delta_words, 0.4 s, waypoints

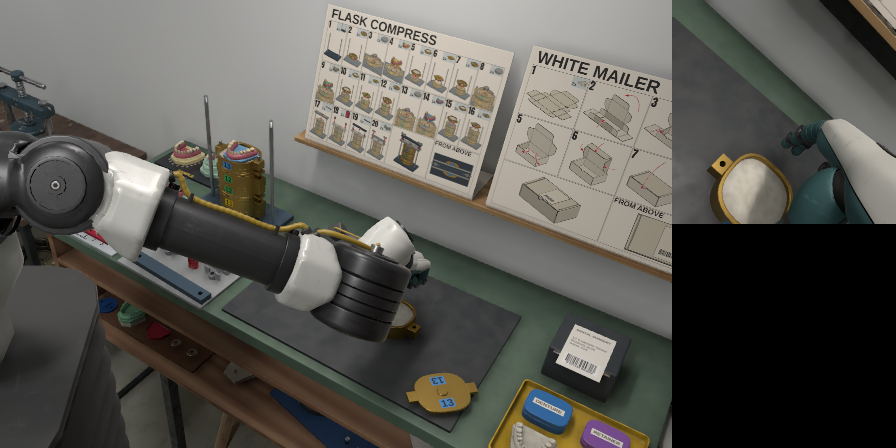R 151 850 937, 0 100 0, 47 0 88, 95, tips 15 -8 124, 24 102 125, 7 102 125, -10 40 66, -21 39 60. Base. Camera 934, 3 59 80, 100 -5 0

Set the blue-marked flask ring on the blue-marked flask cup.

R left 2 down 38 away 2 tipaway 0 close 2t500502500i500497500m500498500r500500499l500500500 B500500500
